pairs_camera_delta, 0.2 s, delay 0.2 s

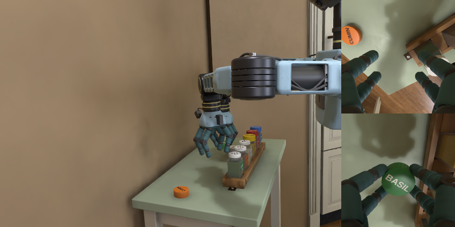R 219 122 1200, 7 98 17, 90 1 -43, 30, tips 19 -22 130, 19 23 131, -19 24 131, -19 -23 131. L 144 121 959, 9 98 16, 88 -15 46, 56, tips 19 36 131, 19 -36 131, -19 -35 131, -19 36 131. Base. Camera 420, -7 -98 -17

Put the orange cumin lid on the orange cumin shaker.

R: position x=-5 y=-36 z=-148 rotation rx=-3.9 ry=-53.3 rz=-9.4 grip=-15 thumb thumb_x=-1 thumb_y=+15 thumb_z=-5 index index_x=+1 index_y=-24 index_z=-9 middle middle_x=+1 middle_y=-25 middle_z=-9 ring ring_x=+1 ring_y=+22 ring_z=-9 | L: position x=-96 y=+63 z=-23 rotation rx=-4.4 ry=-54.8 rz=-8.6 grip=+1 thumb thumb_x=+0 thumb_y=+0 thumb_z=+0 index index_x=+0 index_y=-1 index_z=+0 middle middle_x=+0 middle_y=-1 middle_z=+0 ring ring_x=+0 ring_y=+1 ring_z=+0 | base forward=+0 left=+0 turn_left=+0.0
